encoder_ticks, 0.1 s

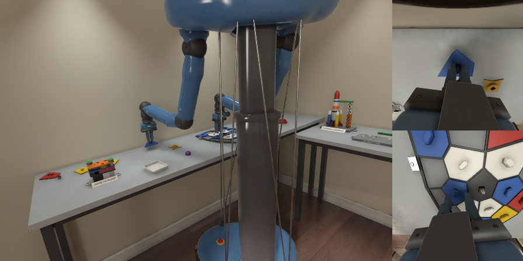R joints -35 15 92 4 -104 -2, 443 56 56, 0 8 -100, 61 -79 -6, 34. L joints 46 11 96 0 -107 -27, 371 520 49, 0 0 -100, 34 -94 0, 12. Torso joints 699. Base. Camera -919 304 445, 96 -6 -26, -9 -99 -8
1650,2217,3095,2091,861,2029,34,2574,2173,3144,2048,831,1745,12,699,0,0,2048

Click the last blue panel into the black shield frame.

1673,2208,3130,2072,818,2031,34,2531,2130,3231,2048,782,1863,0,699,0,0,2048
